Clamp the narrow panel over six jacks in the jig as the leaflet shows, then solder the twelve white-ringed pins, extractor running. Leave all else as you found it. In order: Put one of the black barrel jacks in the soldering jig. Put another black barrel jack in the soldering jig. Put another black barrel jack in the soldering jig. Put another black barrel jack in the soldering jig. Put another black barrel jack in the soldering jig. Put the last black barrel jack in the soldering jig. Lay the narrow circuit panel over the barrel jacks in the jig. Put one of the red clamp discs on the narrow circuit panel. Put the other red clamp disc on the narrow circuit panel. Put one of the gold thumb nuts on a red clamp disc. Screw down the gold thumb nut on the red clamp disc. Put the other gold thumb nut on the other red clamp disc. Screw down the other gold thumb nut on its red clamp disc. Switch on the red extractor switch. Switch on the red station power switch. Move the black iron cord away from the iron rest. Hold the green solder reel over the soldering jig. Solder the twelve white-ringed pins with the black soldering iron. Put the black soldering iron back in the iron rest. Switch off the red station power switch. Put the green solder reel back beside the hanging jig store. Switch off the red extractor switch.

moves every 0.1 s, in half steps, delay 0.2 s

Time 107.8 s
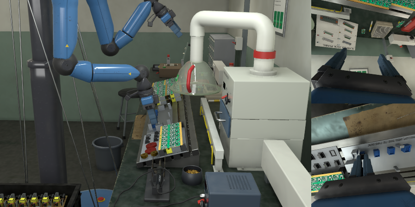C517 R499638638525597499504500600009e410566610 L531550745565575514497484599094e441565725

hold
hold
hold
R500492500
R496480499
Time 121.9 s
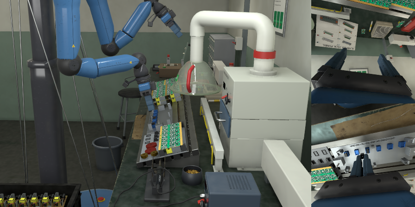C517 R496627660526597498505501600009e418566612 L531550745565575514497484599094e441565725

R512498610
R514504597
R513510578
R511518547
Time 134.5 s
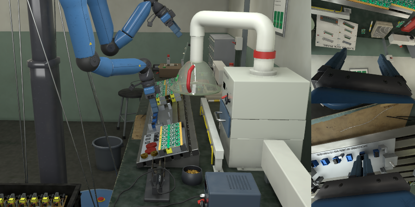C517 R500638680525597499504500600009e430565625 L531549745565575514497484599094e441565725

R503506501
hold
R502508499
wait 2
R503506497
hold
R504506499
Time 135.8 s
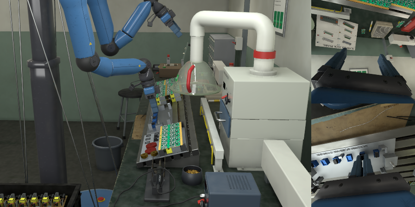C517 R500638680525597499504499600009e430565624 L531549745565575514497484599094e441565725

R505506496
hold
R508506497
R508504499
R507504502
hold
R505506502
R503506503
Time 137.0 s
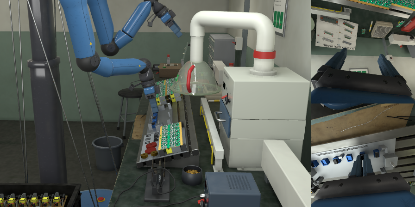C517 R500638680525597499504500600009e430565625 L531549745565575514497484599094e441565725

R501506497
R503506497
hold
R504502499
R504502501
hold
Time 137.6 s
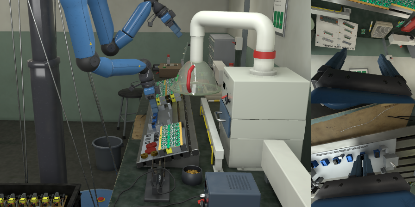C517 R500638679525597499504500600009e430565624 L531549745565575514497484599094e441565725

hold
R503502501
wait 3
R500500500500500500500
hold
hold
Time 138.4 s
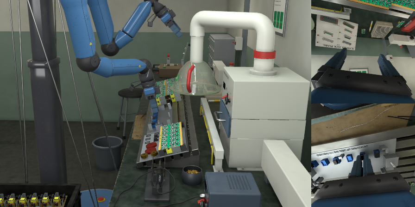C517 R500638679525597499504500600009e430565624 L531549745565575514497484599094e441565725

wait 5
R500500500500500500508
hold
hold
hold
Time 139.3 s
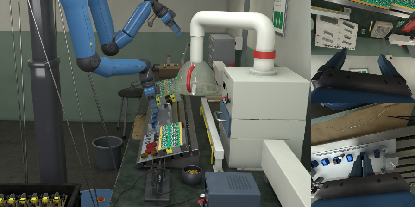C517 R500638679525597499504500600009e430565624 L531550745565575514497484599094e441565725

hold
hold
R500496500
R498484501
R494468500
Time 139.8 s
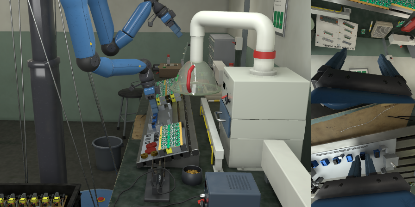C517 R500638680525597499504500600017e430565624 L531550745565575514497484599094e441565725

R487452494
R484446480
R489464453499500498500
R495484423
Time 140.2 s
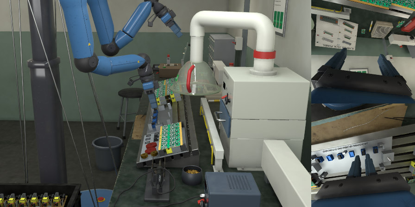C517 R497628676525597499504500600017e427566621 L531550745565575514497484599094e441565725

R499496404
R499498396
R500500394
R500500394
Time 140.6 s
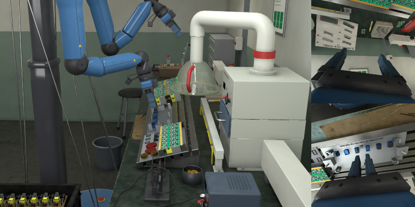C517 R497627658525597499504500600017e417566612 L531550745565575514498484599094e441565725

R498500394
R498498394
R499498392
R500500394
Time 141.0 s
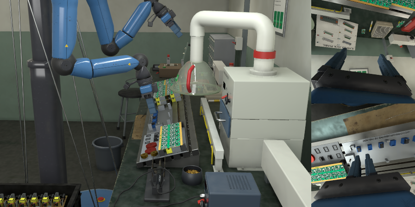C517 R497626632525597500504499600017e407565609 L531550745565575514498484599094e441565725

R500502396
R501506402
R506518421
R508532446
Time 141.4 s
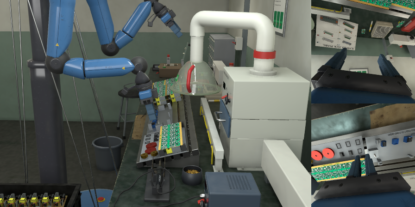C517 R497627613526597500504499600017e402565614 L531550745565575514498484599094e441565725

R509532471
R507524489
R504512499
hold
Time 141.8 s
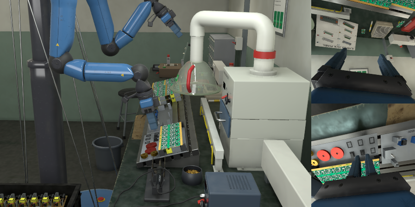C517 R499633605526597499504500600017e405565615 L531550745565575514497484599094e441565725

R500500500
hold
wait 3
R502506499
R506514498
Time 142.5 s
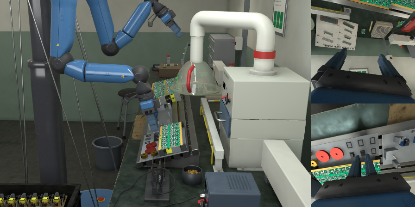C517 R499633605526597499504500600017e405565615 L531550745565575514497484599094e441565725

R508522499
R508528499
R506522500
R504514501499500498500
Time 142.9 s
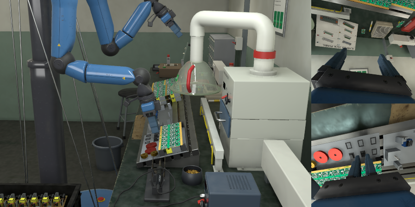C517 R501638605526597499504500600017e408566615 L531550745565575514497484599094e441565725

hold
hold
hold
R499500498500500500490
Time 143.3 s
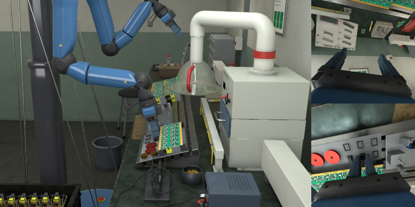C517 R501640605526596499504500600017e408566615 L531550745565575514497484599094e441565725

hold
R500500500
hold
hold
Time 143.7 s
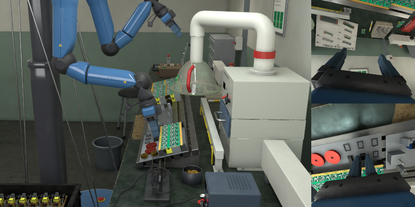C517 R501640605526596499504500600011e408566615 L531550745565575514497484599094e441565725

hold
R498492501500500500497
R494476500
R487456505
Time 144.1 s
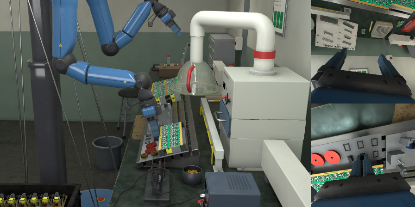C517 R501639605526596499504500600009e408566615 L531550745565575514497484599094e441565725

R483438511
R484444531
R488466562
R493488586
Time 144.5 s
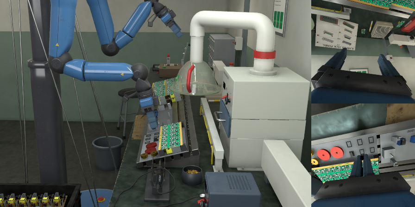C517 R498628608526596498504500600009e403565615 L531550745565575514497484599094e441565725

R497498599
R498502607
R497502610503500501500
R498506601
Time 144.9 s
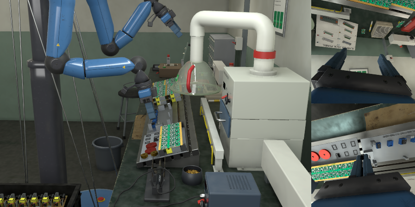C517 R496627629526596498504501600009e404565609 L531550745565575514497484599094e441565725

R502512587
R503520561
R505522530
R505518509
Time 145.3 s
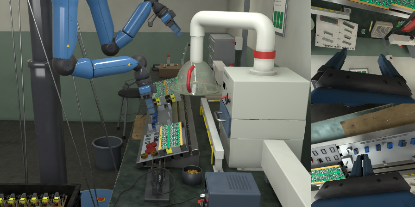C517 R496629647526597498505501600009e412566609 L531550745565575514497484599094e441565725

hold
R500502500
hold
hold
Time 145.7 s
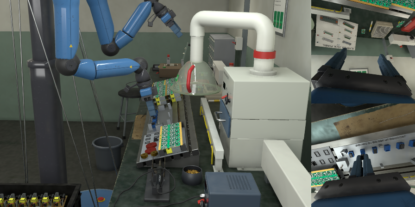C517 R497632648526597499504500600009e413566610 L531550745565575514497484599094e441565725

hold
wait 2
R502506499
R504514499
R506520500
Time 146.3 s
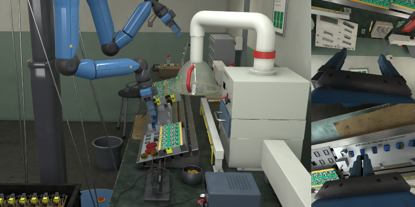C517 R497633648526597499504500600009e413566610 L531550745565575514497484599094e441565725

R506524500
R506520500
R504512501
R502508499
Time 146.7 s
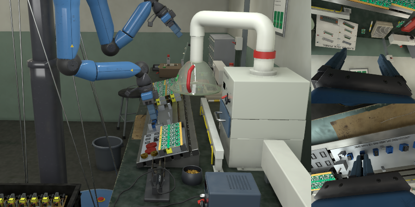C517 R498637648526597499504500600009e414566611 L531550745565575514497484599094e441565725

R502506499
R502506499
R502506499
hold
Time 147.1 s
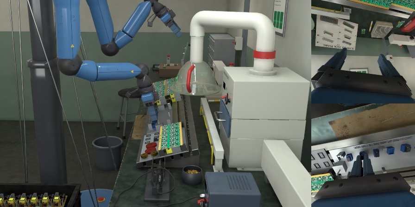C517 R499638648526597499504500600009e415566611 L531549745565575514497484599094e441565725

hold
R502498499
hold
hold
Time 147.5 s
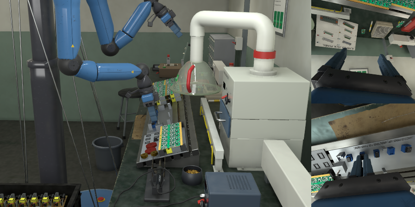C517 R499638648525597499504500600009e415566611 L531550745565575514497484599094e441565725

hold
R500500500500500500500
hold
hold
hold
R500500500500500500508
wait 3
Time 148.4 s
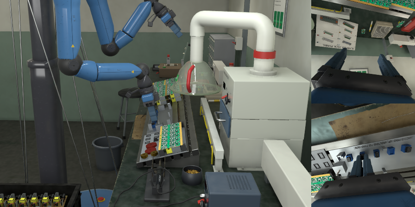C517 R499638648525597499504500600009e415566611 L531550745565575514497484599094e441565725

hold
hold
R497496499
R496484499
R494470500
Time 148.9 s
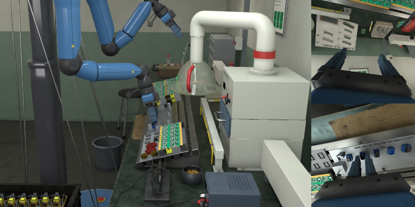C517 R499638648525597499504500600017e415566611 L531550745565575514497484599094e441565725

R489452493
R486446479
R490464450
R497484420
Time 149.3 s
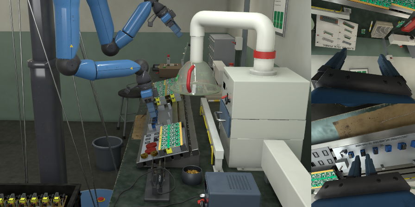C517 R497630647525597499504500600017e411566609 L531550745565575514497484599094e441565725

R501494402
R502498395
R501500391497500499500
R501500391
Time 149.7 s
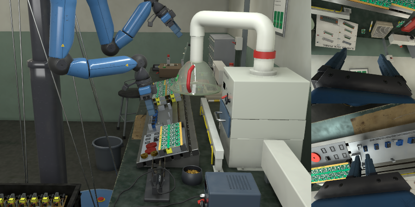C517 R496626626525597500504499600017e404565610 L531550745565575514498484599094e441565725

R502498393
R504502399
R507518419
R509532443
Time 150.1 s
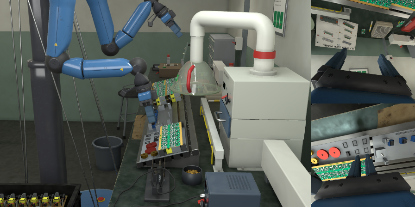C517 R497626606525597499504500600017e403565616 L531550745565575514497484599094e441565725

R511532471497500499500
R509524488
R504512499
hold
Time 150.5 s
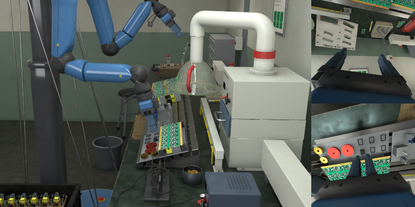C517 R499633595526597499504500600017e407566617 L531550745565575514497484599094e441565725

hold
hold
hold
hold
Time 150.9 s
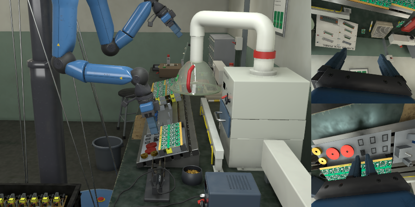C517 R499633596526597498504501600017e407566617 L531550745565575514497484599094e441565725

hold
R502508499
R504516499
R506524500
R506526500
R506522500
